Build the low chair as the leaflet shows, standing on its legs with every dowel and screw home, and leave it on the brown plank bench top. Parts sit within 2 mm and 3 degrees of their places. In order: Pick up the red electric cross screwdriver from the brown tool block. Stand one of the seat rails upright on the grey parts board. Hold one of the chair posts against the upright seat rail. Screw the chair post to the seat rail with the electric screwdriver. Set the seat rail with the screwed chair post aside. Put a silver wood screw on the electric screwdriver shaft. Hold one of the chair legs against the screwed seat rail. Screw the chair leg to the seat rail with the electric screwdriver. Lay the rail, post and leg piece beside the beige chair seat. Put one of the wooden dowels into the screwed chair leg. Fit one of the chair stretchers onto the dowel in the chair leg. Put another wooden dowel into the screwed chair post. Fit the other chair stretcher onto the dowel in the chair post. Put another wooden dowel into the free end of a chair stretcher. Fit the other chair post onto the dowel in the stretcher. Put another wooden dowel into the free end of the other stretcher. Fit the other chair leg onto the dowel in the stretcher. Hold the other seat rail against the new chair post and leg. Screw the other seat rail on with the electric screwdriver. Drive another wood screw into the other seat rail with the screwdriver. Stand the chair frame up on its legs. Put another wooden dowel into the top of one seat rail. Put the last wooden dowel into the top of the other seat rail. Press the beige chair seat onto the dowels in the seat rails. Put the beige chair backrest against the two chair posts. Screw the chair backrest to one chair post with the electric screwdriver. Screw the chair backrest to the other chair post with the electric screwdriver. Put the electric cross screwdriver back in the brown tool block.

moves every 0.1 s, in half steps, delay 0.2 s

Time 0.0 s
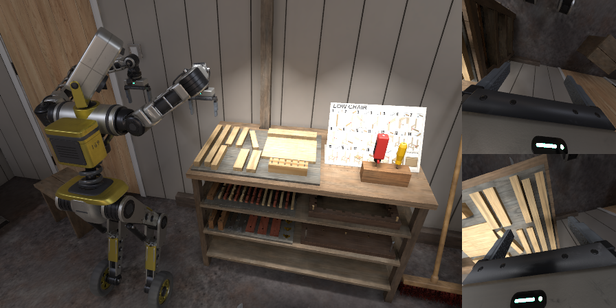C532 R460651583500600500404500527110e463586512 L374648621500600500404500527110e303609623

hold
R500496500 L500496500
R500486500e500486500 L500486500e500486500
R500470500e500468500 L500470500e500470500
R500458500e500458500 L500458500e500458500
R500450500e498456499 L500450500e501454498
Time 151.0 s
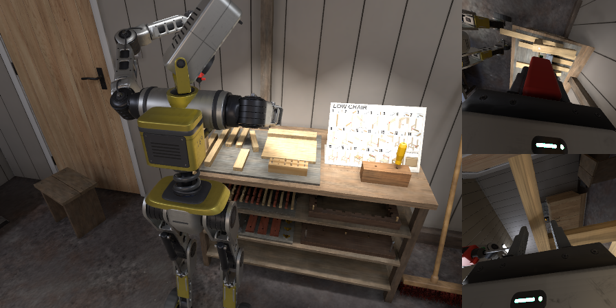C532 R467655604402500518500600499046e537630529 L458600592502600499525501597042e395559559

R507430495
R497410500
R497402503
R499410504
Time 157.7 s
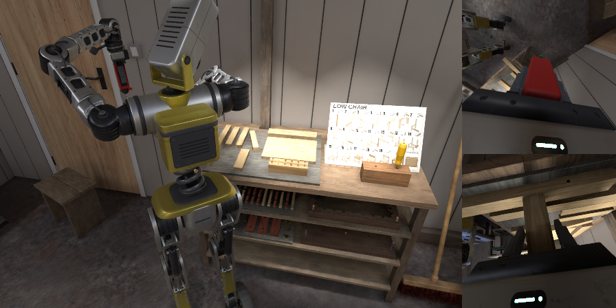C532 R459687591563577489517500599059e479603575 L379600566502600500458501591042e352559500

R500498500500500500460
R500500500500500500460
R500500500500500500490
R500500500500500500490
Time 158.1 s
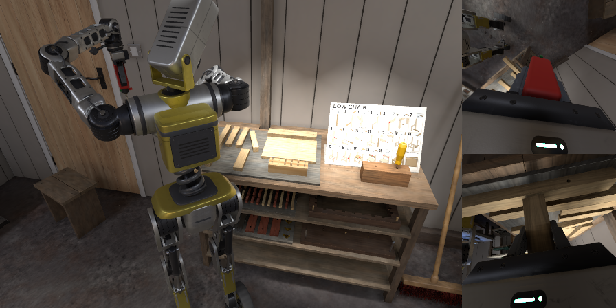C532 R459687591563577489517500599045e479603575 L379600566502600500458501591042e352559500

R500500500500500500490
hold
hold
hold
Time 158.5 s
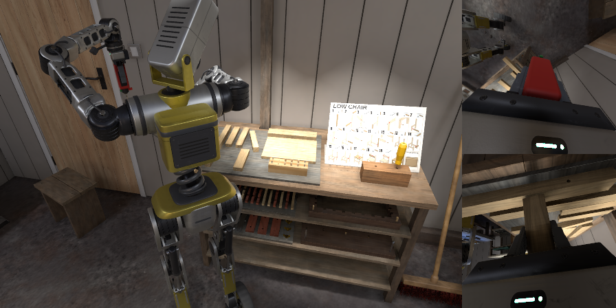C532 R459687591563577489517500599045e479603575 L379600566502600500458501591042e352559500

hold
R500490500
R500480500
R500470500
R498464499
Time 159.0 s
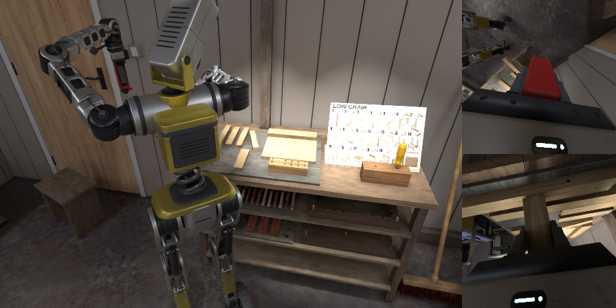C532 R459686591563577489517500599045e480602575 L379600566502600500458501591042e352559500

R500454500
R500450500
R500456500
R500466500
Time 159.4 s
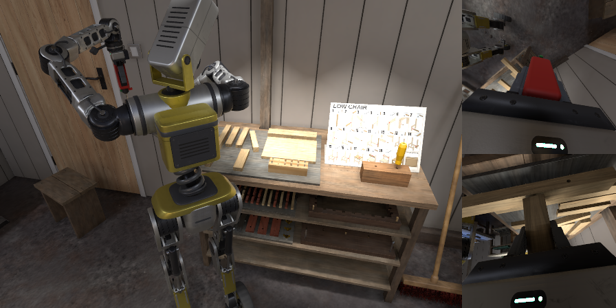C532 R459677591563577489517500599045e482596576 L379600566502600500458501591042e352559500

R500482500
hold
hold
hold
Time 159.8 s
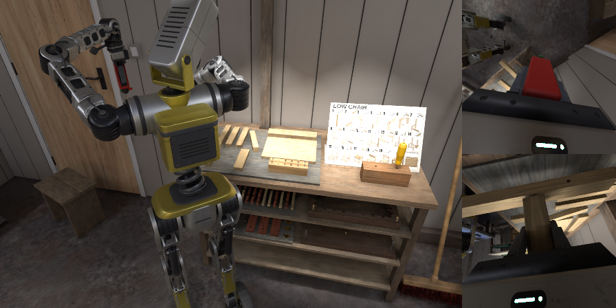C532 R459672591563577489517500599045e483593576 L379600566502600500458501591042e352559500

hold
B500500499
B500500498
B500500497
B500500497
B500500497
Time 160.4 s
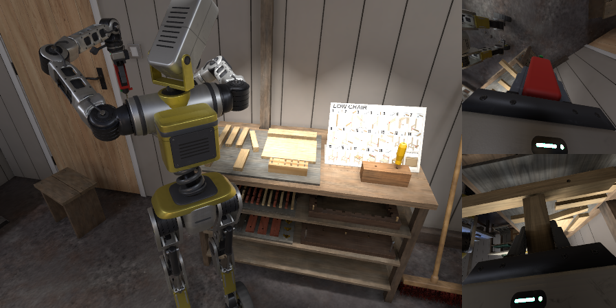C532 R460672591563577489517500598045e484594576 L380600567502600500458501591042e352559501

B500500496
B500500495
B500500494
B500500494
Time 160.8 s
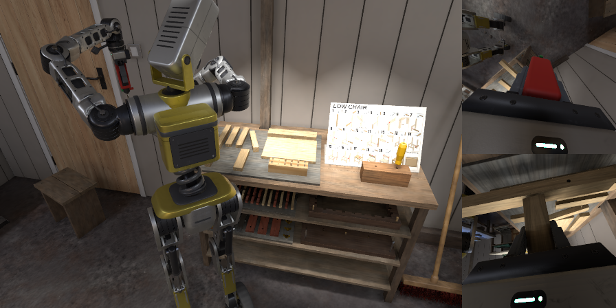C532 R461672591563577488518500598045e485594575 L381600568502600500459501591042e352559502

B500500494
B500500493
B500500493
B500500493
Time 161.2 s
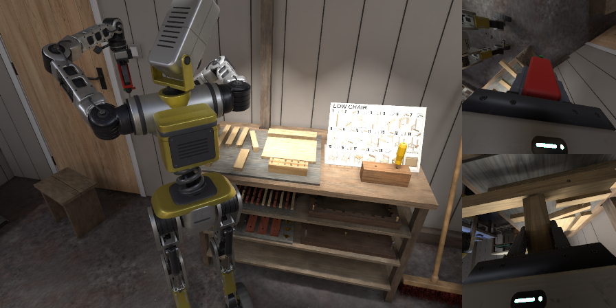C532 R463672591563577487520500598045e487594575 L383600569502600500461501592042e353559504

B500500492
B500500491
B500500492
B500500492
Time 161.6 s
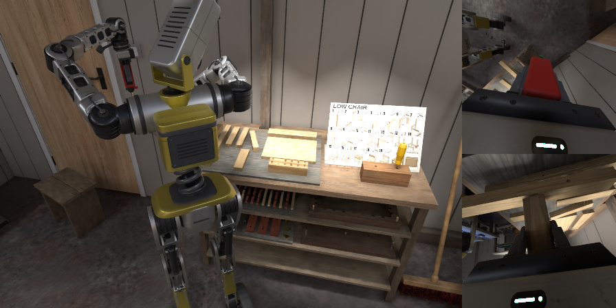C532 R466672590562577486523500597045e490594574 L385600571502600500463501593042e354559507

B500500491
B500500491
B500500491
B500500492
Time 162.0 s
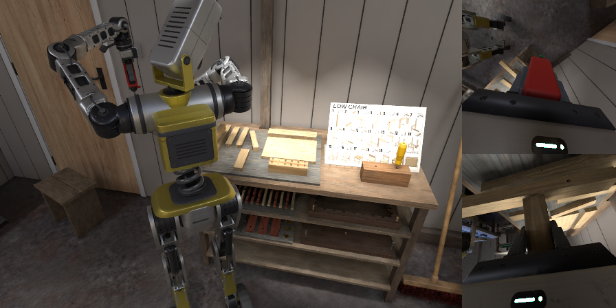C532 R469672590562577484525500597045e493594573 L388600572502600500465501594042e355559509

B500500492
B500500492
B500500491
B500500492
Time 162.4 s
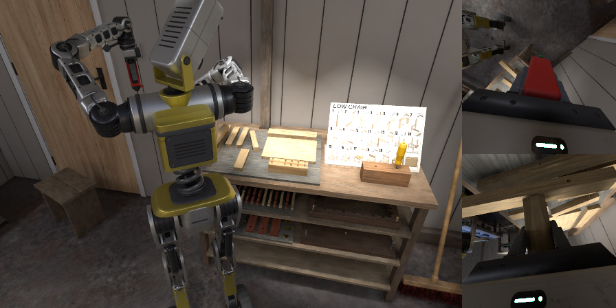C532 R473672590562577482528500596045e495594572 L390600574502600500468501595042e356559512

B500500492
B500500493
B500500493
B500500494
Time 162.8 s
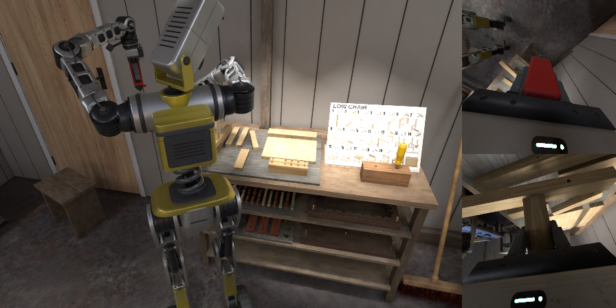C532 R476672589561577481530500595045e498594571 L393600576502600500470501595042e357559514

B500500494
B500500494
B500500495
B500500496
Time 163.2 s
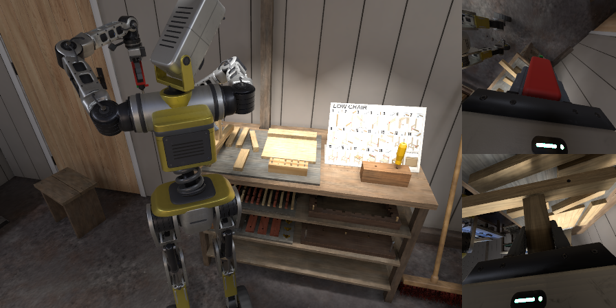C532 R478672589561577480532500595045e500594570 L395600577502600500472501596042e358559516

B500500496
B500500497
B500500498
B500500498
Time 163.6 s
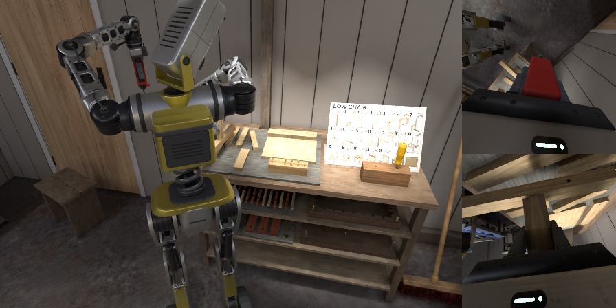C532 R480672588560577479533500594045e501594570 L397600578502600500473501596042e358559517

hold
hold
B500500499
hold
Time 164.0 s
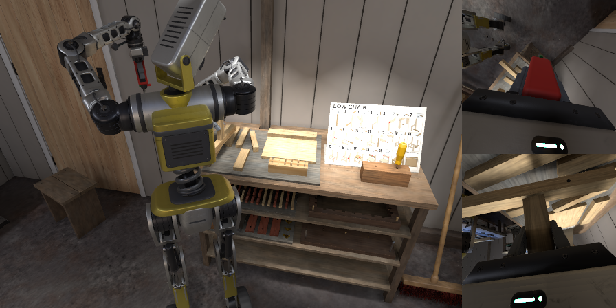C532 R480672588560577479534500594045e501594569 L397600578502600500474501597042e359559518

B500500497
B500500496
B500500495
B500500494
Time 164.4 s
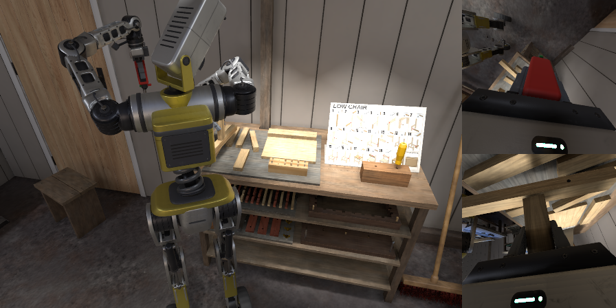C532 R481672588560577478534500594045e502594569 L398600578502600500475501597042e359559519

B500500493
B500500493
B500500493
B500500492
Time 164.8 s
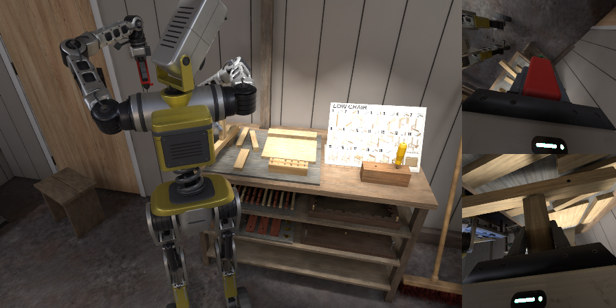C532 R483672588560577477536500593045e504594568 L400600580502600500477501597042e360559520

B500500491
B500500492
B500500492
B500500492
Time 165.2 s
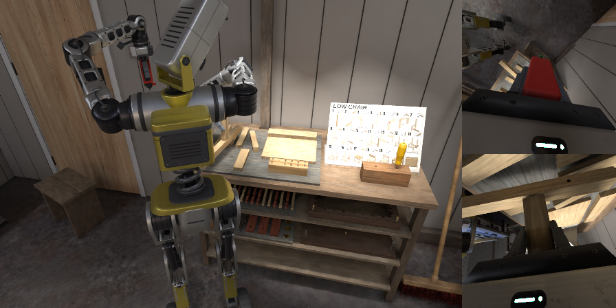C532 R486672587559577475539500592045e507594567 L403600581502600500479501598042e361559523

B500500492
B500500493
B500500494
B500500495
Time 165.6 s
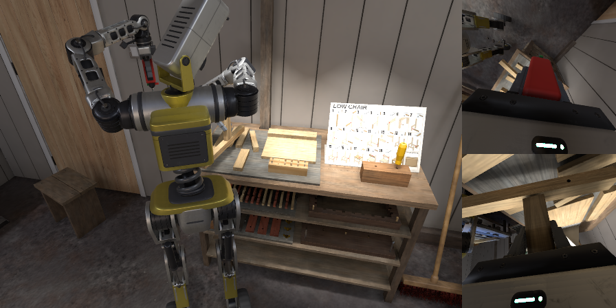C532 R489672586559577474541500591045e509594566 L406600582502600500481501598042e363559525

B500500496
B500500497
hold
hold
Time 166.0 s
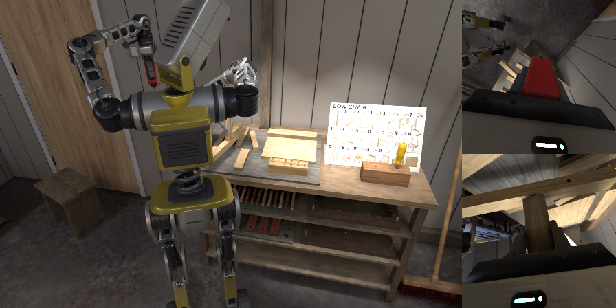C532 R491672586558577473542500591045e510594565 L407600583502600500483501598042e363559526

hold
R513496497497500503500
R526494493495500509500
R537484489488500524500
R541472484484500539500
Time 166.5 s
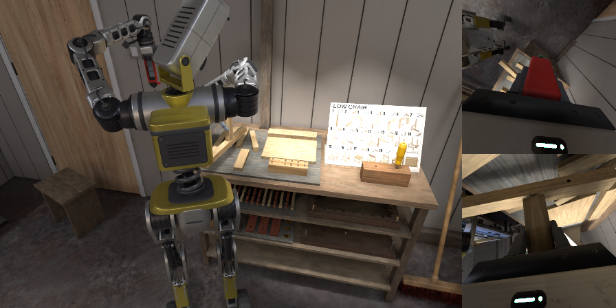C532 R493672585557578472542502591045e514593565 L407600583502600500483501598042e363559526

R543470486485500547500
R543474486485500550500
R542480490490500551500
R543488494494500552500
